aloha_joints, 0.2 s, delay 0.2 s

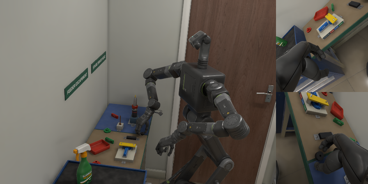R joints 48 58 -102 125 2 -56 81, 304 -175 21, 0 0 -100, 95 32 0, 42, tips 15 19 124, 24 75 125, 6 75 125, -10 40 66, -22 39 60. L joints 70 77 -110 136 23 -40 57, 300 230 111, 0 0 -100, -87 50 0, 31, tips 15 -24 124, 24 -70 126, 7 -70 125, -10 -40 66, -22 -39 59. Torso joints 372. Base. Camera 899 1495 1059, -29 -88 -38, -96 29 5
[1.223, 1.351, -1.929, 2.369, 0.401, -0.705, 0.996, 0.33, 0.015, -0.024, 0.124, 0.024, -0.070, 0.126, 0.007, -0.070, 0.125, -0.010, -0.040, 0.066, -0.022, -0.039, 0.059, 0.844, 1.013, -1.781, 2.188, 0.027, -0.969, 1.409, 0.43, 0.015, 0.019, 0.124, 0.024, 0.075, 0.125, 0.006, 0.075, 0.125, -0.010, 0.040, 0.066, -0.022, 0.039, 0.060, 0.372, 0.000, 0.000, 0.000]

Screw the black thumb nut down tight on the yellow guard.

[1.223, 1.351, -1.929, 2.368, 0.401, -0.704, 0.996, 0.33, 0.015, -0.023, 0.124, 0.023, -0.071, 0.125, 0.007, -0.069, 0.125, -0.010, -0.040, 0.065, -0.021, -0.039, 0.060, 0.831, 1.008, -1.781, 2.172, 0.013, -0.960, 1.416, 0.35, 0.015, 0.024, 0.124, 0.024, 0.071, 0.125, 0.006, 0.071, 0.125, -0.011, 0.040, 0.066, -0.021, 0.039, 0.059, 0.372, 0.000, 0.000, 0.000]
